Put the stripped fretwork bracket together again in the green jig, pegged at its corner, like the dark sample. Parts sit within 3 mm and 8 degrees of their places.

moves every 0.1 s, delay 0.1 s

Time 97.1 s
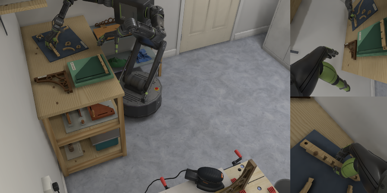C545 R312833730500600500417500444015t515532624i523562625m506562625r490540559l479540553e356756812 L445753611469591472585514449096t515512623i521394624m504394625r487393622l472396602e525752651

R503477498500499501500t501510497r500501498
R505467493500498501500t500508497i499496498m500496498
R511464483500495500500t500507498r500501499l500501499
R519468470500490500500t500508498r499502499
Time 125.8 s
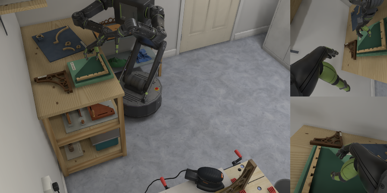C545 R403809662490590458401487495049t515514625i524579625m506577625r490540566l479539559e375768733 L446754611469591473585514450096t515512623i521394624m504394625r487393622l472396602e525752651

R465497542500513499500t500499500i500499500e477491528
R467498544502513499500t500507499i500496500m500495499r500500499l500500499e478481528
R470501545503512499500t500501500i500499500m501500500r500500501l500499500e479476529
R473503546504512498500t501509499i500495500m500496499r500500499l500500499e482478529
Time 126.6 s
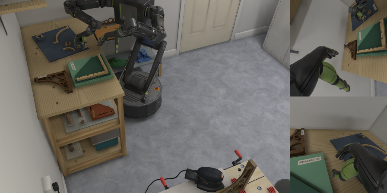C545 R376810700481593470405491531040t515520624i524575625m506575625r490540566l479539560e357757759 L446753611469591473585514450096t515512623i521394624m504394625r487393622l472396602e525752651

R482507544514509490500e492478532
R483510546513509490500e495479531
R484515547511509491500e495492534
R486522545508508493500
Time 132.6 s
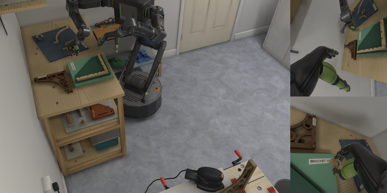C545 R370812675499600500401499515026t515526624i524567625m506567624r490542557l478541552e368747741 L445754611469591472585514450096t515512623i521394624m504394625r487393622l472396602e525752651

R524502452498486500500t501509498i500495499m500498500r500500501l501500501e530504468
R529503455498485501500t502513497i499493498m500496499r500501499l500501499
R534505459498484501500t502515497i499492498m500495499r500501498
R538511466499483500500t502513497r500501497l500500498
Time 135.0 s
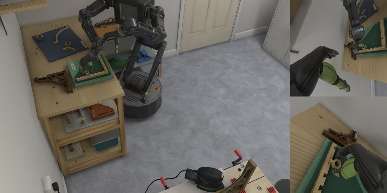C545 R396824641499600499405498469026t515526624i524567626m506567625r490541561l478540555e392756718 L446754611469591473585514449096t515512623i521394624m504394625r487393622l472396602e525752651

R500501501t501505499m500498499r500501498
R500501501t501504499m500499500
R499501501t500503499i499497499r500500501l501500501
R499501502r500499502l501500502
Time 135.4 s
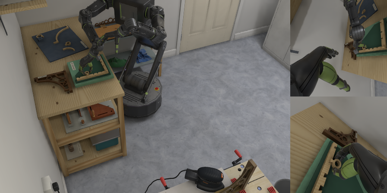C545 R396825640499600499405499469025t515526624i524566626m506567625r490542559l478540553e393757718 L446754611469591473585514449096t515512623i521394624m504394625r487393622l472396602e525752651

Rt500502500m500499500r500499503
Rt501503500l500499502
Rt501506499i500497500l500500501
R500498501t501506499
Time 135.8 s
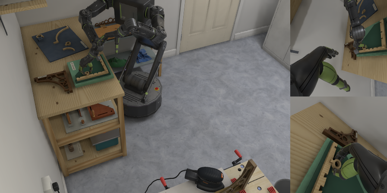C545 R396826641499600499405499469026t515525625i524566625m506567625r490541561l479540555e393757718 L446754611469591473585514450096t515512623i521394624m504394625r487393622l472396602e525752651

R500499501500499500500t501504499i500498500
R500502501501498499500t500503500
R499504501502498499500t500502500r500500501
R499504500502498499500m500500499l500500501
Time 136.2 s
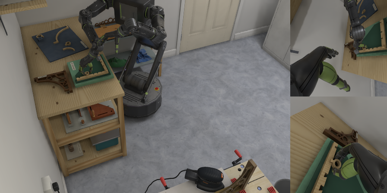C545 R396826640499600500405499468026t515526624i524567626m506567625r490541562l479540556e393757718 L446754611469591473585514449096t515512623i521394624m504394625r487393622l472396602e525752651

R500503500501498500500r500500502
Rl501499502
Ri500499500m500500501
hold
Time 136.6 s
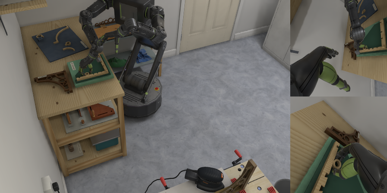C545 R396828640500600502406500465027t515525625i524566626m506568625r490541563l478540557e393758718 L446754611469591473585514449096t515512623i521394624m504394625r487393622l472396602e525752651

Rt501502499r500499501
Rt500501500
Rt500499500i500499500m500500499r500500499
Rt500498500i500502500m500502499r500501499
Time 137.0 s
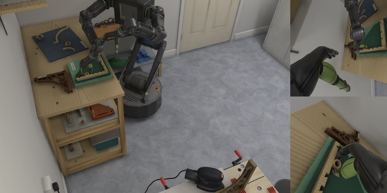C545 R396828640499600502406500465027t515525625i524567626m506568626r490540565l479539558e393758718 L446754611469591473585514449096t515512623i521394624m504394625r487393622l472396602e525752651

Rt500496500i500505500m500505499
Rt500494500i500508500m500506500r500500501
Rt500496500i500506500m500503501l500500501
Rt500498500i500503500r500500502
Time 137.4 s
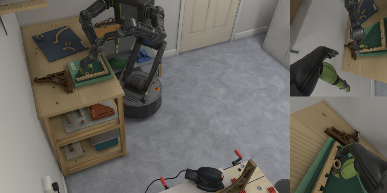C545 R396828640499600502406500465035t515521625i524571626m506572625r490541564l479539558e393758718 L446754611469591473585514450096t515512623i521394624m504394625r487393622l472396602e525752651

Rr500500501l500500501
Rt500501500
Rr500499501
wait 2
R500491502t500489500i499510500m500511500
R499483503t500486500i499513500m500514500
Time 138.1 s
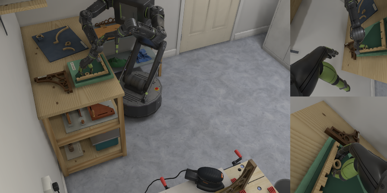C545 R396827640499600502406500465038t515520625i524574626m506573626r490540566l479539559e393758718 L446754611469591473585514449096t515512623i521394624m504394625r487393622l472396602e525752651

R494475511499499500500i500511499
R488471522498498500500
R479473534496497501500e462476529
R474480542493497503500e459478536
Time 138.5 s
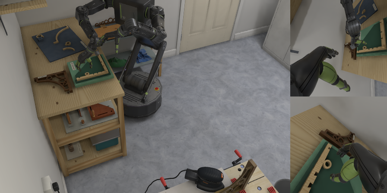C545 R393817646499600499407499463064t515507625i524586625m506586626r490540566l479539559e386752722 L446754611469591473585514449096t515512623i521394624m504394625r487393622l472396602e525752651

R472486546491496504500
R472490547489496505500
R472492547488496507500
R472492546488496508500e471496550
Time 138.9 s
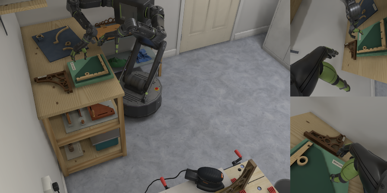C545 R381811665492598484410486459065t515506625i524587625m506587626r490540566l479539559e368745741 L446754611469591473585514449096t515512623i521394624m504394625r487393622l472396602e525752651

R471493546490496509500e476498550
R471494545492497510500e479500551
R470494544494497510500e483504552
R470495543497497509500
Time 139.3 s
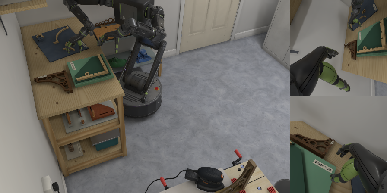C545 R368808684480593469415467458065t515506625i524587625m506587626r490540566l479539559e357744764 L445753611469591473585514449096t515512623i521394624m504394625r487393622l472396602e525752651

R469495542500498508500e490512557
R468496541503498506500e495516560
R467497540505498505500e500518561
R466497540505497506500e506514560
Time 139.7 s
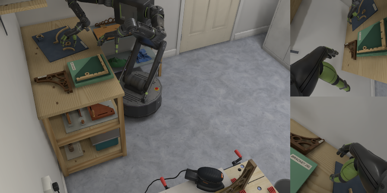C545 R353807702471591469421459454065t515506625i524587625m506587626r490540566l479539559e353749789 L445754611469591473585514449096t515512623i521394624m504394625r487393622l472396602e525752651

R465497540505497506500
R466498539505498505500
R466500538506498504500
R465500538506498504500
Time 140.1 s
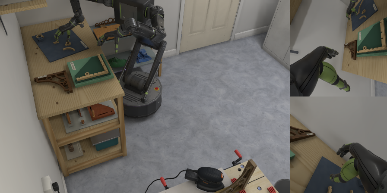C545 R338806719465590476426457448065t515506625i524587625m506587626r490540566l479539559e357755815 L445753611469591472585514449096t515512623i521394624m504394625r487393622l472396602e525752651

R464501538506498505500
R464502537506497504500
R463502536506497502500
R462503536507497499500
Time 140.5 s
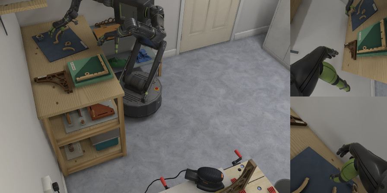C545 R322808735461590482431459441065t515506625i524587625m506587626r490540566l479539559e366761832 L445753611469591472585514449096t515512623i521394624m504394625r487393622l472396602e524752651

R462504535508497496500e511504513
R461504534508497493500e505501506
R460504533508497490500e500497501
R459505534507497488500
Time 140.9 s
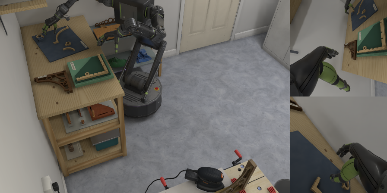C545 R305810751469595491431471434065t515506625i524587625m506587626r490540566l479539559e371762839 L445753611469591472585514449096t515512623i521394624m504394625r487393622l472396602e524752651

R459504532506496487500
R459505532505496487500
R460508530504496488500
R462511529502496489500
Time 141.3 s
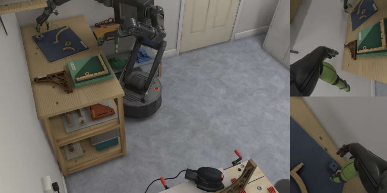C545 R287813765489599498430491429065t515506625i524587625m506587626r490540566l479539559e367760834 L445753611469591472585514449096t515512623i521394624m504394625r487393622l472396602e524752651

R466517526501496492500
R470523524501497496500
R478527518501498499500
R487529511500499500500
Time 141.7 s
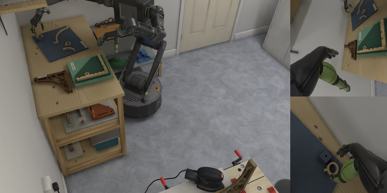C545 R273823776500600500434500425065t515506625i524587625m506587626r490540566l479539559e359758819 L445753611469591472585514450096t515512623i521394624m504394625r487393622l472396602e525752651

R494521506
R498508503
hold
R502498500
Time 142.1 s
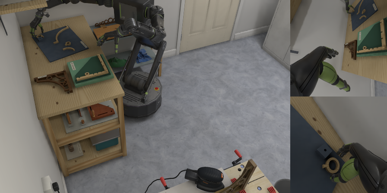C545 R270830778500600500434500425065t515506625i524587625m506587626r490540566l479539559e355762810 L445753611469591472585514449096t515512623i521394624m504394625r487393622l472396602e525752651

hold
R502501500
R502505500
R502507500
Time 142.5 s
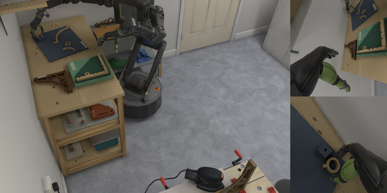C545 R270831778500600500434500425065t515506625i524587625m506587626r490540566l479539559e356762810 L445753611469591472585514449096t515512623i521394624m504394625r487393622l472396602e525752651

R502507500
R502506500
R502505500
R502503500
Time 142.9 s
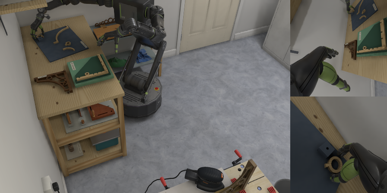C545 R271835778500600500434500425065t515506625i524587625m506587626r490540566l479539559e355764809 L445753611469591472585514449096t515512623i521394624m504394625r487393622l472396602e525752651

hold
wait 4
R503498500
hold
R503498500
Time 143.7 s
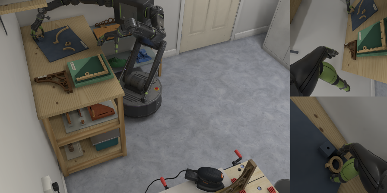C545 R271836778499600500434500425065t515506625i524587625m506587626r490540566l479539559e355764808 L445753611469591472585514449096t515512623i521394624m504394625r487393622l472396602e525752651

hold
hold
Rt500504500i500494501m500495500
Rt500509500
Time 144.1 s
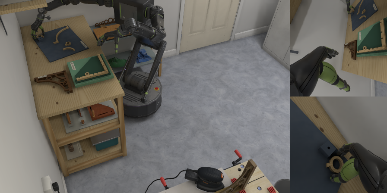C545 R271835778500600500434500425065t515506625i524586625m506587626r490540566l479539559e355764809 L445753611469591472585514449096t515512623i521394624m504394625r487393622l472396602e525752651

Rt500504500i500495500m500495500
Rt500503500i500496500m500495500
Rt500499500i500500499m500499500
Rt501508499i499496500m500496499r500500499
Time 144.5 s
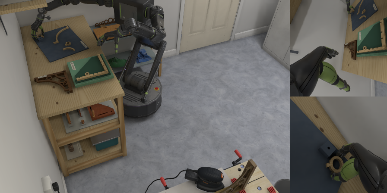C545 R271835778500600500434500425053t515512625i524580626m506580626r490540566l479539559e355764809 L445753611469591472585514449096t515512623i521394624m504394625r487393622l472396602e525752651

Rt500502500i500499500m500498500r500501500
Rt500508499i499494500m500494499r500500499
Rt501514498i499491499m500491498r500500497l500500497
Rt501512498i499493499m500493498l501500497
Rt501510499i500494499m500494499r500500497
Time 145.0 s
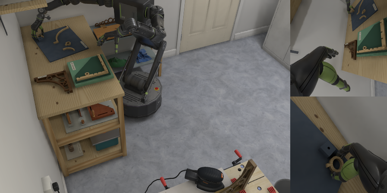C545 R271835778500600500434500425047t515515624i523577625m506577625r490540564l479539558e355764809 L445753611469591472585514449096t515512623i521394624m504394625r487393622l472396602e525752651

Rt500507499i500496499m500495499r500500497l501501498
Rt500505500i500497500m500497500l500500498
R501497500t500503500i500498500m500498500r500500497l500500498
R501491500t500503500i500499500r499501499l500501499
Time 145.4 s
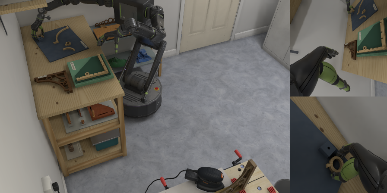C545 R271835778500600500434500425048t515514624i524577625m506577625r491540561l479539555e355764809 L445753611469591472585514449096t515512623i521394624m504394625r487393622l472396602e525752651

R502483500t500502500l500501500
R504472497r500501502l500500502
R505463492500501500500t500502500
R511461480500504500500r500500503l500499502
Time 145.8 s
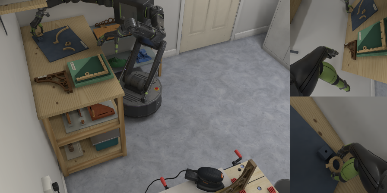C545 R271827776500600500434500425049t515513625i524577625m506577625r490541561l479540555e356761812 L445753611469591472585514449096t515512623i521394624m504394625r487393622l472396602e525752651

R517465467500506500500t500502500m500499500l500500502
R521475457500507500500
R523485453500508500500r500500501
R526491452500509500500
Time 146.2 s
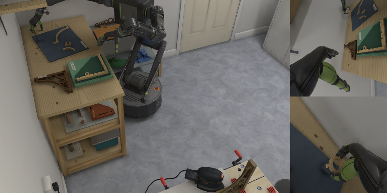C545 R278815761500600500428500431049t515513625i524577625m506577626r490541564l478540558e358757818 L445753611469591472585514449096t515512623i521394624m504394625r487393622l472396602e525752651

R528493452500509500500r500500501
R529494453499509500500
R530495454499509500500
R531496455500509500500
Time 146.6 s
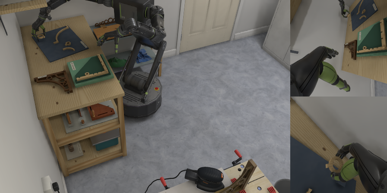C545 R290813741499600499419499441049t515513625i524577625m506577626r490541564l478540558e357756816 L445753611469591472585514449096t515512623i521394624m504394625r487393622l472396602e525752651

R532496456500510499500
R534496456500510499500
R535496457500509500500
R536497458500509500500
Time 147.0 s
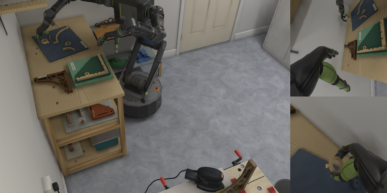C545 R303811721500600500412500453049t515513625i524577625m506577626r490541565l478540558e354754806 L445753611469591472585514450096t515512623i521394624m504394625r487393622l472396602e525752651

R538497459499509500500e496492464
R539497460499509500500
R539497461500509500500
R541499462500509500500
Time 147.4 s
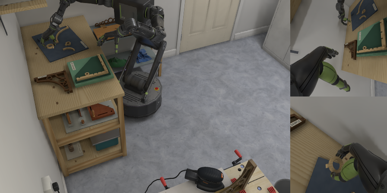C545 R319811703500600499406499465049t515513625i524577625m506577626r490541565l478540558e352752791 L445753611469591472585514449096t515512623i521394624m504394625r487393622l472396602e524752651

R542500463500509500500
R543499464500509500500
R543500466500509500500e511495451
R544500467500509500500
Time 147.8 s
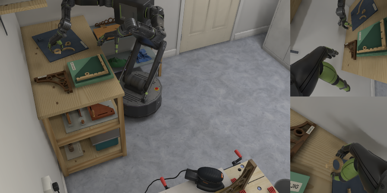C545 R337811687500600499402499478049t515513625i524577625m506577626r490541565l478540558e354751772 L445754611469591472585514449096t515512623i521394624m504394625r487393622l472396602e524752651

R545500468500509500500
R546502469500508499500
R546502470499508500500e524503454
R547502472499508500500e528501454
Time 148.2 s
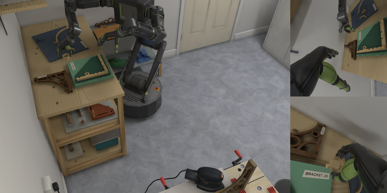C545 R356812673500600499400500491049t515513625i524577625m506577626r490541565l478540558e361751752 L445754611469591472585514450096t515512623i521394624m504394625r487393622l472396602e525752651

R548501473500508500500
R548502474500509500500
R548503475500509500500
R548503476499508500500t501502500
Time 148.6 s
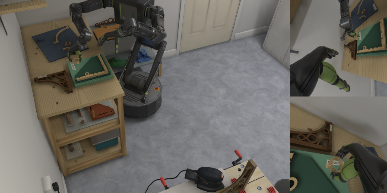C545 R377813660500600499400500504049t515513625i524577625m506577626r490541565l478540558e374752733 L446754611469591472585514450096t515512623i521394624m504394625r487393622l472396602e525752651

R549504477499507500500e544509465
R549508479500507500500e547510469
R547512481500507500500e550519472
R535517487499506500500e538522483
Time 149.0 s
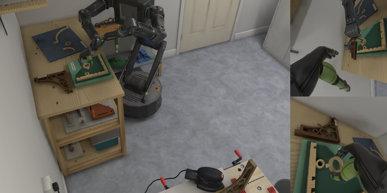C545 R398817650499600499401500515049t516513625i524577625m506577626r490541565l478540558e392756719 L446754611469591473585514450096t515512623i521394624m504394625r487393622l472396602e525752651

R520520494t500503500
R507514498499501500500
hold
hold
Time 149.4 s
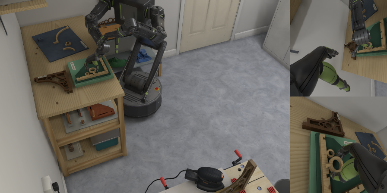C545 R406823646499600498402500520049t516513625i524577625m506577626r490541565l478540558e403763713 L446754611469591473585514449096t515512623i521394624m504394625r487393622l472396602e525752651

Rt500502500
hold
hold
R499499502
R498499502t499502500
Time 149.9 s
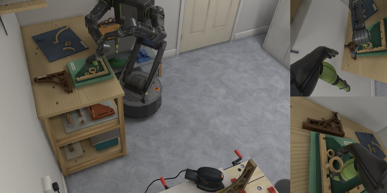C545 R406823646499600498402500520049t516513625i524577625m506577626r490541565l478540558e404763713 L446754611469591473585514449096t515512623i521394624m504394625r487393622l472396602e525752651

R498499502
hold
Rm500498499
hold
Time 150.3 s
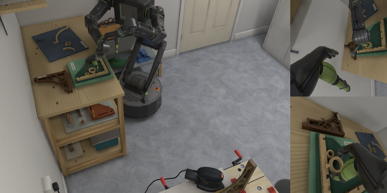C545 R405823647499600498402500520049t515513625i524577625m506577626r490541565l478540558e403763713 L446754611469591473585514450096t515512623i521394624m504394625r487393622l472396602e525752651

R499500502501501499500t501503500
R499501502503502498500t501504500r500500499
R499501502504502498500t501505499
Rr500500498l501500499
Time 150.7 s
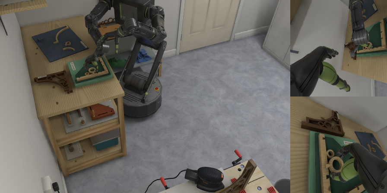C545 R405824647501600500402501521049t515513625i524577625m506577625r490541564l478540558e404764713 L446754611469591473585514449096t515512623i521394624m504394625r487393622l472396602e525752651

R499500502t500504499
R500501502t500503500m500498500
R500502502
R500502502
